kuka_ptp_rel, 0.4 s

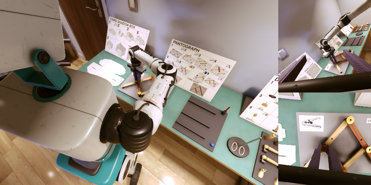R joints 75 9 -94 60 80 -78 -107, 542 -53 60, 0 0 -100, -35 -94 0, 21. L joints -20 43 47 131 -58 73 -62, 355 251 392, 49 -85 -19, -85 -42 -32, 128. Torso joints 396. Base. Camera -57 -305 835, 52 22 -82, 32 -95 -4

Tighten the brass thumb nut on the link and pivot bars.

R: PTP_REL {A1 -0.97, A2 0.12, A3 1.67, A4 -0.02, A5 -1.42, A6 -0.67, A7 47.57}
R: GRIP(13.6)
L: PTP_REL {A1 0.00, A2 -0.01, A3 -0.06, A4 -0.03, A5 -0.03, A6 -0.01, A7 -0.04}
